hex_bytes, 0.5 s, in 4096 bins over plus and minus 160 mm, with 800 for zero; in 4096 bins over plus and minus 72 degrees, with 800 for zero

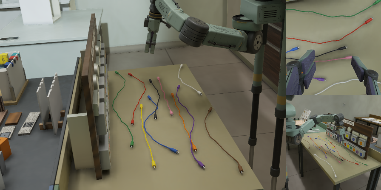R -1 525 1738, -22 98 1, 6 0 100, 70. Base. Camera 723, -3 41 91, 100 7 0

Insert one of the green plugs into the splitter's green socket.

B8AC47B797547B2B27CF9800800800
